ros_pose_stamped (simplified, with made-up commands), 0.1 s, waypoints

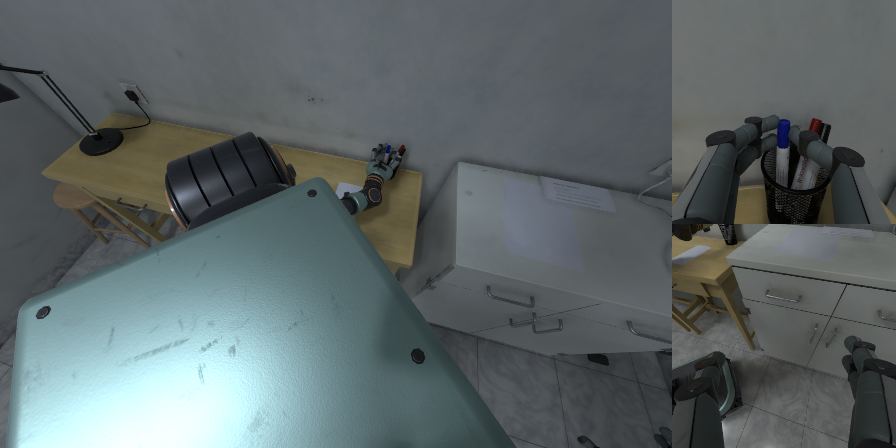R 496 -329 146, 37 70 -61, 90 -44 4, 126, tips 0 -75 146, 12 74 147, -12 74 147. L 581 545 124, 79 61 1, 61 -79 -2, 8, tips 0 12 145, 12 -12 146, -12 -13 146. Camera 83 56 741, 25 44 -86, 87 -50 0
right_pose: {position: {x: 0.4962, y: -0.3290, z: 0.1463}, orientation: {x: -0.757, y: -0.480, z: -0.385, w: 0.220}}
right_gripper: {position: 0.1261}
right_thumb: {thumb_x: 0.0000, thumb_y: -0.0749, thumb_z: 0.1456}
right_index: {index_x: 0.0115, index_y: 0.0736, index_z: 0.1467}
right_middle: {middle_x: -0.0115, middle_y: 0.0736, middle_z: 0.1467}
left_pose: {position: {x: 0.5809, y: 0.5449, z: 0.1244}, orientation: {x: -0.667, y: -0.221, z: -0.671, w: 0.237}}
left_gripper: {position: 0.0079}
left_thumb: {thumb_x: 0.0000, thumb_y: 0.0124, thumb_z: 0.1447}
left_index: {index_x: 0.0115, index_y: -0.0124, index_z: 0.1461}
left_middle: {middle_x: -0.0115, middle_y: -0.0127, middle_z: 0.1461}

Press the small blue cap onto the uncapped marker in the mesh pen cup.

right_pose: {position: {x: 0.4971, y: -0.3275, z: 0.1460}, orientation: {x: -0.757, y: -0.480, z: -0.384, w: 0.220}}
left_pose: {position: {x: 0.5798, y: 0.5449, z: 0.1169}, orientation: {x: -0.672, y: -0.223, z: -0.666, w: 0.235}}
left_gripper: {position: 0.0000}
left_thumb: {thumb_x: 0.0000, thumb_y: -0.0104, thumb_z: 0.1329}
left_index: {index_x: 0.0115, index_y: 0.0051, index_z: 0.1382}
left_middle: {middle_x: -0.0115, middle_y: 0.0061, middle_z: 0.1372}
